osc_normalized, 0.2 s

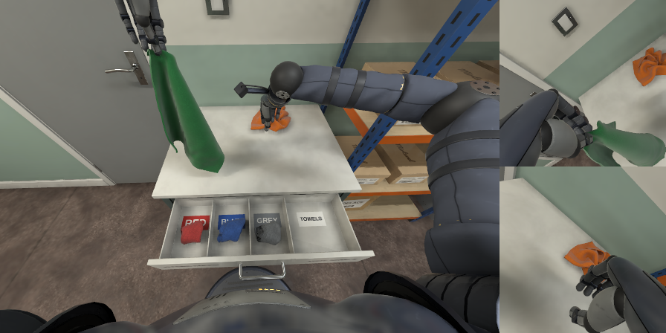R 598 -105 981, -1 0 -100, 100 1 -1, 24, tips 15 27 124, 21 66 125, 4 67 125, -13 67 121, -28 68 110. L 551 148 1232, 0 0 -100, -100 6 0, 0, tips 15 -38 125, 21 -53 126, 3 -53 126, -12 -47 122, -28 -49 109. Base. Head -5 52. Camera 125 -7 1350, 61 -5 -79, -9 -100 0

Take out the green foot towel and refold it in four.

[0.000, 0.000, 0.000, 0.000, 0.000, 0.000, 0.50, 0.000, 0.000, 0.000, 0.000, 0.000, 0.000, 0.000, 0.000, 0.000, 0.000, 0.000, 0.000, 0.000, 0.000, 0.000, 0.000, 0.000, 0.000, 0.000, 0.000, 0.000, 1.00, 0.000, 0.000, 0.000, 0.000, 0.000, 0.000, 0.000, 0.000, 0.000, 0.000, 0.000, 0.000, 0.000, 0.000, 0.000, 0.000, 0.000, 0.000, 0.000, 0.000]
